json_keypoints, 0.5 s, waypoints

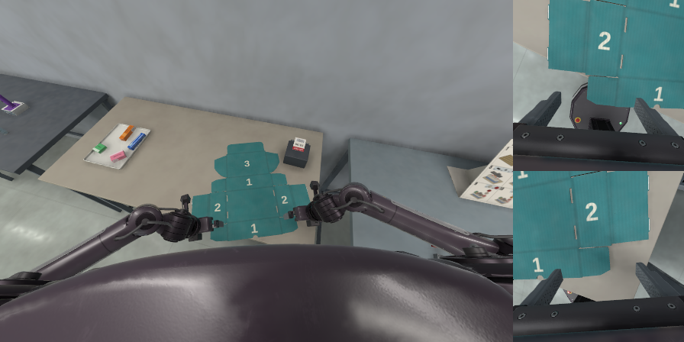R 318 -188 114, 20 15 -97, 7 -99 -14, 110. L 292 182 114, 21 -12 -97, 7 -99 14, 110. Base. Camera 122 -3 790, 52 -3 -85, -5 -100 0
{"right": {"points": [294.1, -205.7, 230.7, 313.3, -123.5, 123.5, 322.4, -252.0, 105.5]}, "left": {"points": [266.7, 196.9, 230.4, 296.9, 118.1, 123.2, 288.0, 246.6, 105.1]}, "base": [0.0, 0.0, 0.000]}

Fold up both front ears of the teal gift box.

{"right": {"points": [294.0, -206.3, 140.4, 314.5, -142.9, 30.9, 320.8, -231.7, 17.7]}, "left": {"points": [268.7, 194.2, 139.2, 297.2, 144.1, 28.0, 292.3, 215.0, 18.0]}}
